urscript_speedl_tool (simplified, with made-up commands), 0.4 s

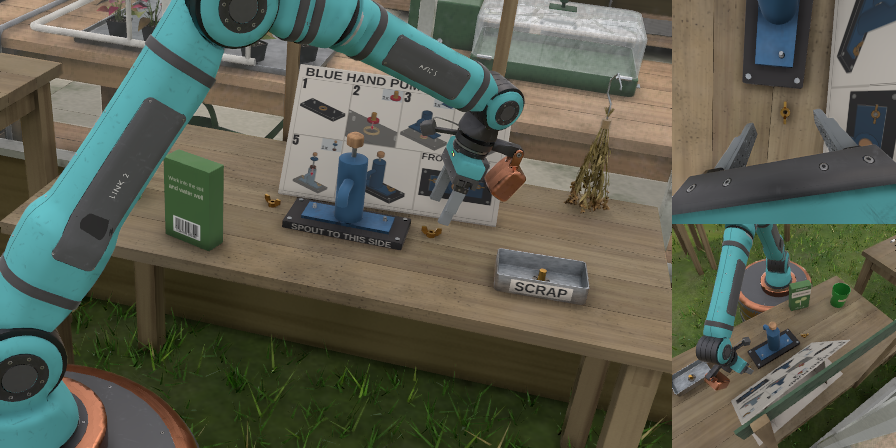R 252 733 1394, -28 96 0, -7 -2 100, 80. Camera 1437, 4 49 87, 100 -8 0

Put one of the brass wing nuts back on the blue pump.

speedl(in_tool([-0.020, 0.001, 0.007, 0.00, 0.05, 0.04]), a=5)
rq_move(71)
